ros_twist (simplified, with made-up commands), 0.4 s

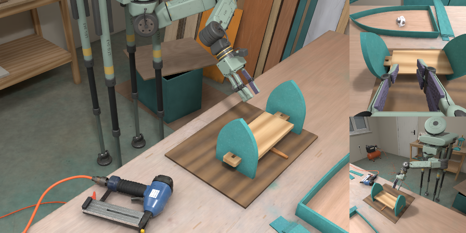R 834 27 175, 75 12 -65, 15 -99 0, 44. Base. Camera 1542 -860 884, -64 49 -59, 62 79 0

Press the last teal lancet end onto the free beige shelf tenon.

twist: {linear: {x: -0.033, y: 0.210, z: -0.004}, angular: {x: 0.01, y: 0.04, z: -0.01}}
gripper: {position: 0.044}
cmd_vel: {linear: {x: 0.000, y: 0.000}, angular: {z: 0.000}}
